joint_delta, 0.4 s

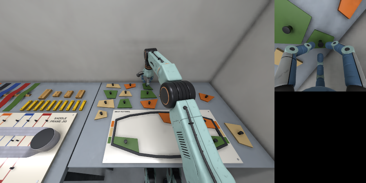R joints -11 50 33 -3 81 11, 668 127 54, 7 1 -100, 100 0 7, 31, tips 0 -24 147, 20 12 146, -20 12 147. Torso joints 131. Base. Head 0 46. Camera 68 210 562, 69 0 -72, 0 -100 0

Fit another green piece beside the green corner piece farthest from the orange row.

R499500505500494501501t500499500i500500500m499501500 B500500500
